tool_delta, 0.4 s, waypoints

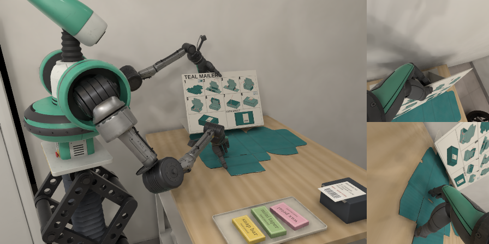R 139 610 1159, 35 94 4, -7 -2 100, 96, tips 16 -12 122, 21 107 124, 4 106 126, -13 107 121, -28 104 102. L 170 323 1551, 80 55 -22, 11 -51 -85, 0, tips 14 -39 124, 17 -52 125, 4 -51 123, -13 -51 121, -27 -49 109. Base. Camera 624, -2 35 94, 100 5 0

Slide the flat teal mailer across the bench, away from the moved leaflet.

R502499505499501500500t503503501i501505497m500500500r500500500l500500500 L500500500500500500500t504472487i502518492m501506497r501503499l501501500
